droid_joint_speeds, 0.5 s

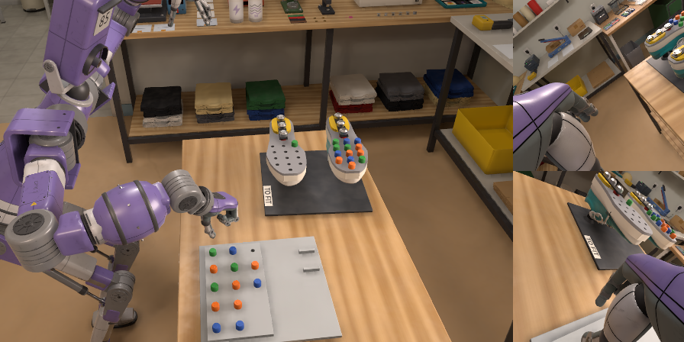R joints 117 87 -77 110 105 -59 -23, 480 -335 83, 3 2 -100, 74 67 3, 22, tips 15 21 124, 15 73 125, 6 43 74, -10 40 66. L joints 159 70 -67 105 95 -110 35, 421 330 358, 0 0 -100, -100 0 0, 96, tips 15 12 123, 21 -106 124, 4 -106 125, -13 -107 122. Torso joints 299. Base. Camera 494 -1205 911, 7 79 -60, 100 -10 -1

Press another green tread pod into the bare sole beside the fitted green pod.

[-0.11, 0.17, -0.07, 0.03, 0.11, 0.16, -0.23, 0.77, 0.000, 0.000, 0.000, 0.000, 0.000, 0.000, 0.000, 0.000, 0.000, 0.000, 0.000, 0.000, 0.00, 0.00, 0.00, 0.00, 0.00, 0.00, 0.00, 0.00, 0.000, 0.000, 0.000, 0.000, 0.000, 0.000, 0.000, 0.000, 0.000, 0.000, 0.000, 0.000, 0.000, 0.000, 0.000, 0.000]
